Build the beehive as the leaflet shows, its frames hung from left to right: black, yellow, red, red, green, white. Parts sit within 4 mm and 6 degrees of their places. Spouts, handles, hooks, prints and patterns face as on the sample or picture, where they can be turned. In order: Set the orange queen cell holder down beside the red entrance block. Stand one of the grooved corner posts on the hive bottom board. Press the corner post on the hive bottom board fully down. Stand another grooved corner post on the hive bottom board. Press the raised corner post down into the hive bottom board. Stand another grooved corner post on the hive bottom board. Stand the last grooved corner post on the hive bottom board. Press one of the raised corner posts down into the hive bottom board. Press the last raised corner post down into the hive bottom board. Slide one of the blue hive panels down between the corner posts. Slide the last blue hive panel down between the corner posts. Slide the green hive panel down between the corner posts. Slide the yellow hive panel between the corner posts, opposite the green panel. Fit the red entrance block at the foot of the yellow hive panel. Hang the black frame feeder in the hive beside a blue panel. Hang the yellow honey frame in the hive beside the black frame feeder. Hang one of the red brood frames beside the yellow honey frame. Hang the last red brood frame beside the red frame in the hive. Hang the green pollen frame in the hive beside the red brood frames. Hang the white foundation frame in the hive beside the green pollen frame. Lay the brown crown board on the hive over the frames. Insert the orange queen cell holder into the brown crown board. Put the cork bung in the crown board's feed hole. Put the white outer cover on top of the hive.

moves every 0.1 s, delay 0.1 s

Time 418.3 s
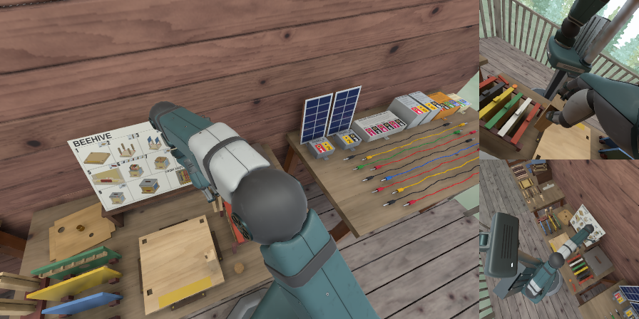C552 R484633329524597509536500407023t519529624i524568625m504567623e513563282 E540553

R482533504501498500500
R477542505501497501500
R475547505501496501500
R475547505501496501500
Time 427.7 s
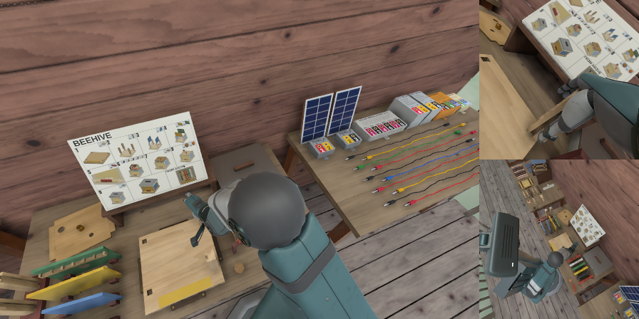C552 R461687334485597517437477574090t515494625i521599625m504599626e513562280 E540553

R501473500
R500475501
R499475500
R499476499499501501500
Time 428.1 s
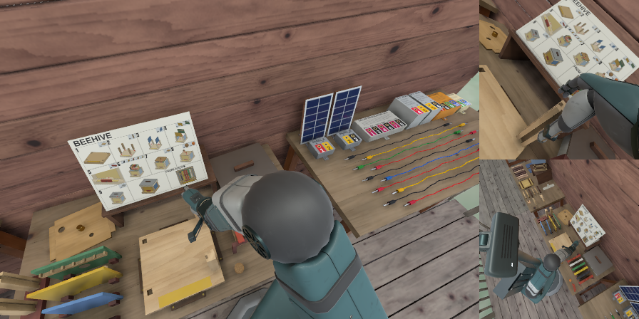C552 R461676335484597518437476574090t515494625i521599625m504599626e517555276 E540553

R495480497497504505500
R490485496494507510500
R487491495493509513500
R487495494493509513500
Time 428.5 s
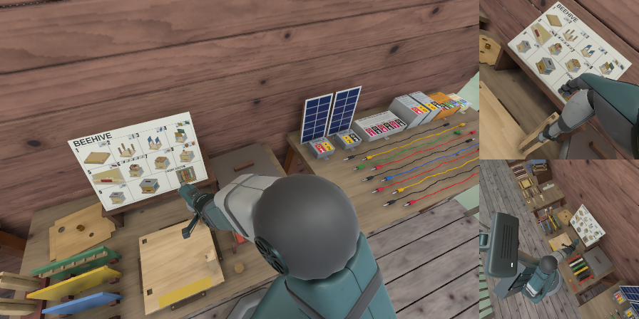C552 R458668333476596514445475580090t515494625i521599625m504599626e519550271 E540553

R487497494492509513500
R487497494492509513500
R487497493492509514500
R487497493491509514500
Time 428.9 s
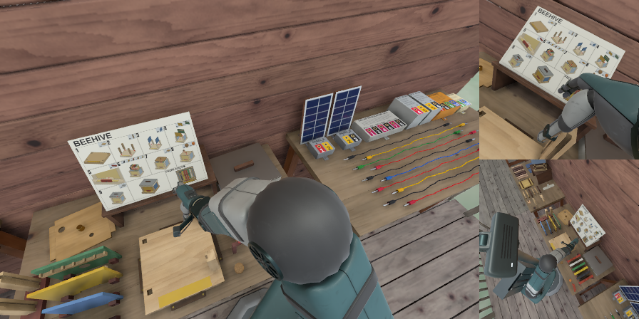C552 R452666331460591507461476589090t515494625i521599625m504599626e518550271 E540553

R487497493491509513500
R487497494491508513500
R487497494491508513500
R487497493491508513500
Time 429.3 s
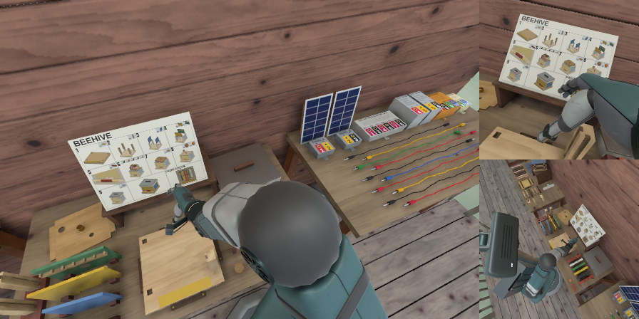C552 R446665328444583502476482595090t515494625i521599625m504599626e516551270 E540553

R487498493491508514500
R487498493491507513500
R487498494491507513500
R488497494491506512500
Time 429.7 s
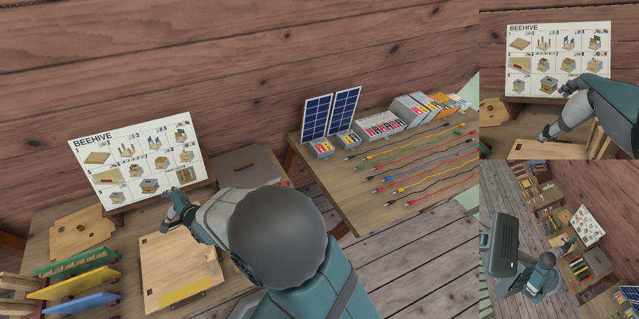C552 R439663325429570498489492599090t515494625i521599625m504599626e513553270 E540553

R492498495493505509500
R494499497495503506500
hold
hold
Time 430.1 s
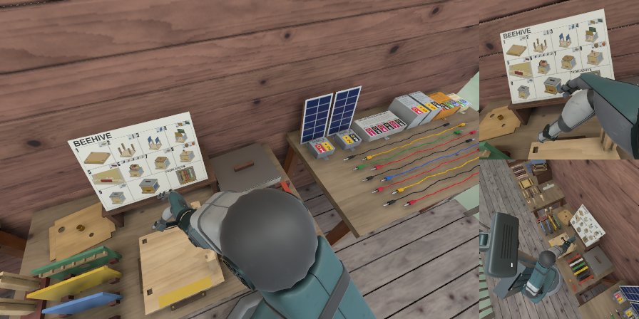C552 R436662323421561497496501600090t515494625i521599625m504599626e511554270 E540553

hold
B499500500
B492500507
B480500519
R498500497 B465499533
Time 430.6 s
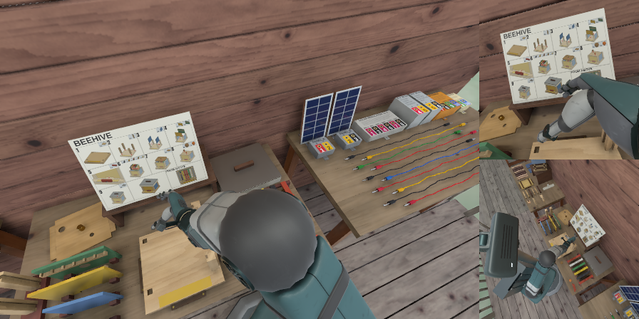C552 R435662323421561496496501600090t515494625i521599625m504599626e510554269 E540553

B452498545
B443497553
B439497556
B439497556
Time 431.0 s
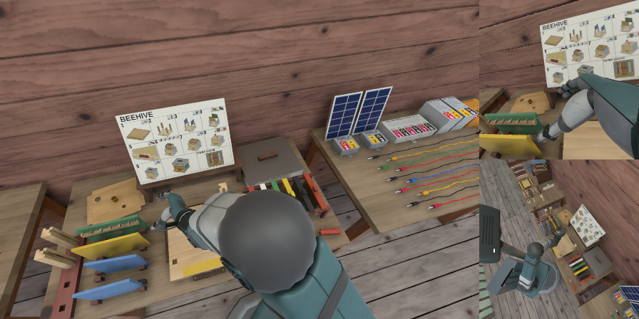C552 R435662323421561496496501600090t515494625i521599625m504599626e511554269 E540553

B442497553
B449498547
B460499536
B474499524
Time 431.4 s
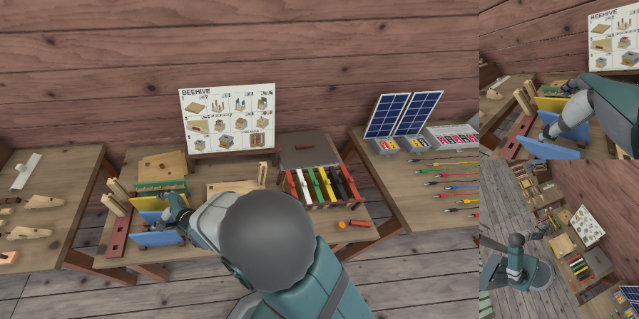C552 R436662323421561497496501600090t515494625i521599625m504599626e511554270 E540553

hold
R502500502
R502500502
hold
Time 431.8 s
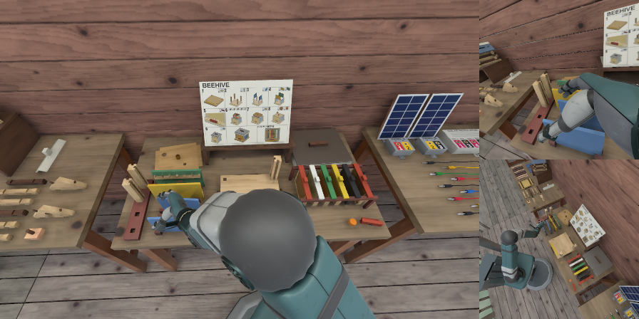C552 R436662323421561497496501600090t515494625i521599625m504599626e511554270 E540553

hold
hold
hold
hold
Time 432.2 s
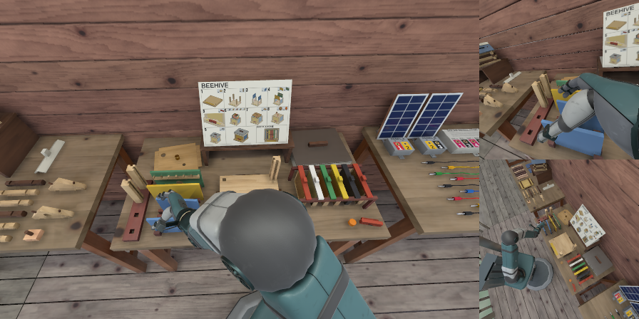C552 R436662323421561497496501600090t515494625i521599625m504599626e511554270 E540553

hold
E508500
E532500
E564500
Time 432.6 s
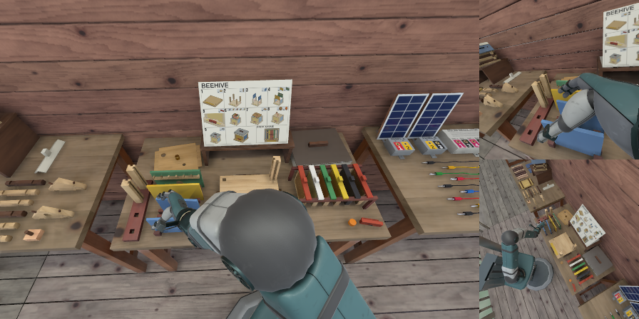C552 R436662323421561497497501600090t515494625i521599625m504599626e511554270 E540553

E592500
E602500
E590500
E559500
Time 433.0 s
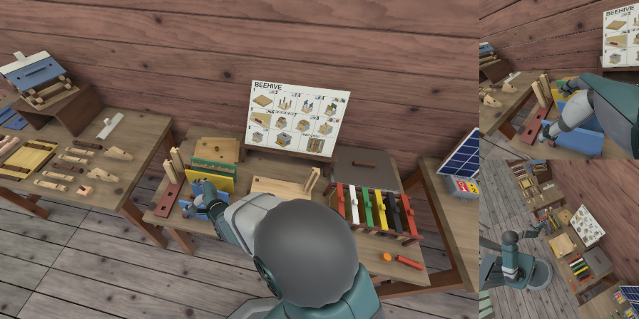C552 R467662340424561521527501596090t515494625i521599625m504599626e522554266 E558553

hold
hold
hold
hold
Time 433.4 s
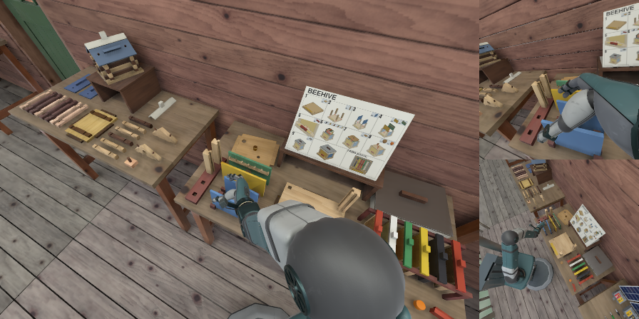C552 R489662345430561536546501589090t515494625i521599625m504599626e528554261 E570553

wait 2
Rt500505500i500494500m501495500
Rt500511500i500488500m501489500
Rt500511500i500489500m500489500
Rt500510500i500489500m500488500
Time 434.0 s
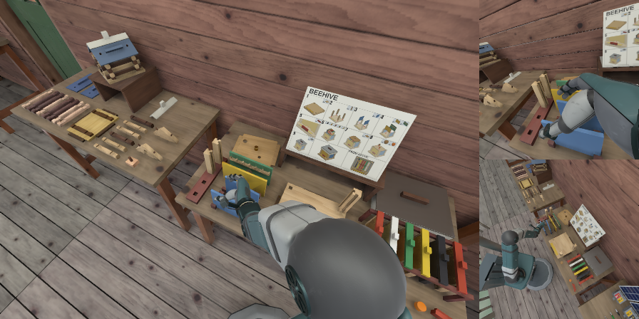C552 R489662345430561536547501589074t515502625i521590626m504592626e528554261 E570553

Rt500510500i500491500m500490500
Rt500508500i500496500m500495500
Rt500502500i500496500m500496500
Rt500502500i500498500
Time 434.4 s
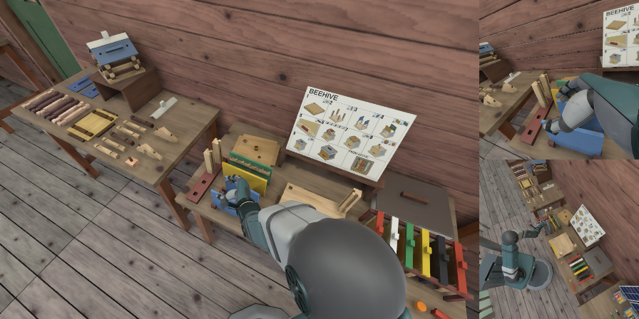C552 R489662345430561536547501589054t515512625i521581626m504581626e528554261 E570553

hold
Rt500511499i500493499m500496499
R500500501t500502499i500498499m500499499
R496500510i500501500m500501500
R492501521
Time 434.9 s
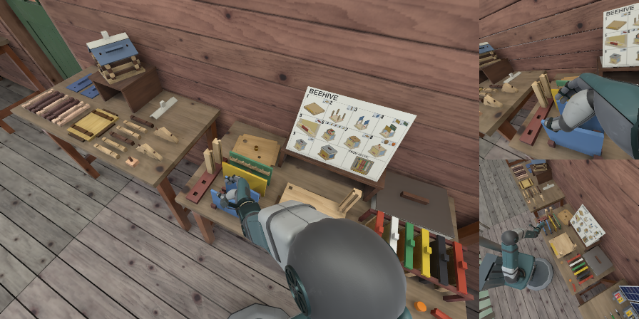C552 R489662345430561536547501589043t516518624i521575625m504577625e528554262 E570553

R487502534t500498500
R483502543
R481501549
R481502550501500500500
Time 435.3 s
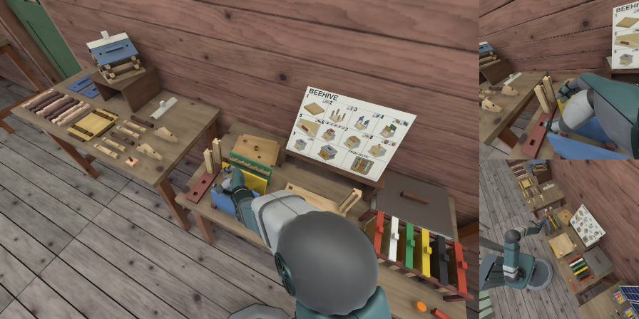C552 R484663358430561536546501589049t515515624i521579625m504579625e526560266 E570553

R481502551
R482502551
R482501551500500500500
R483503549
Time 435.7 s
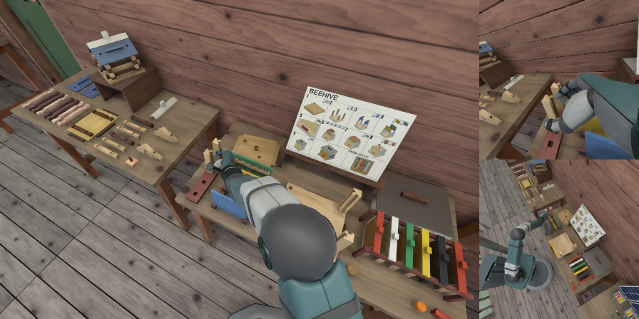C552 R475664379429561536545501589049t515515624i521579625m504580625e522573274 E570553

R487512538
R493521525
R498524513
R501524505
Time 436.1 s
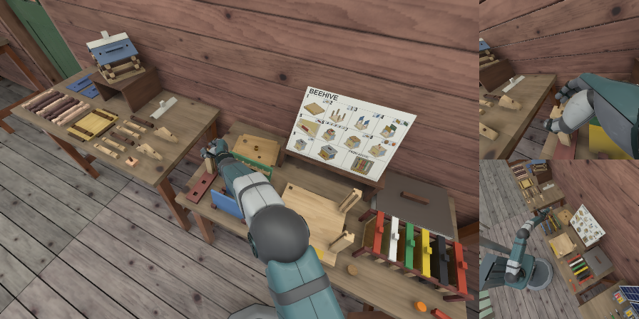C552 R469669395429561535545501589049t515515624i521579625m504580625e520590281 E570553

R501522500
R501519499
R501512499
hold
